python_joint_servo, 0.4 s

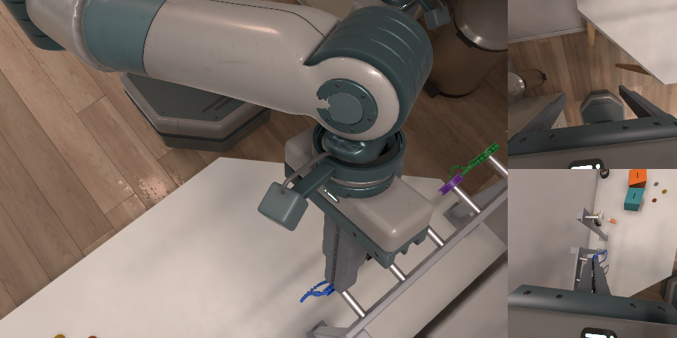R joints 112 21 -93 46 -100 93 -65, 853 -308 385, 37 -21 -91, -93 0 -38, 3. L joints 96 20 -88 96 -84 94 -104, 601 41 169, 0 0 -100, 0 -100 0, 128. Torso joints 645. Camera 834 -409 889, -25 19 -95, 63 78 -1
right.servo_j([1.954, 0.372, -1.615, 0.806, -1.737, 1.622, -1.138])
right.gripper.move(0.003)
left.servo_j([1.674, 0.357, -1.528, 1.672, -1.470, 1.640, -1.822])
left.gripper.move(0.128)
torso.move(0.645)

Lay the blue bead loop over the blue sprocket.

right.servo_j([1.954, 0.385, -1.615, 0.804, -1.738, 1.619, -1.153])
right.gripper.move(0.006)
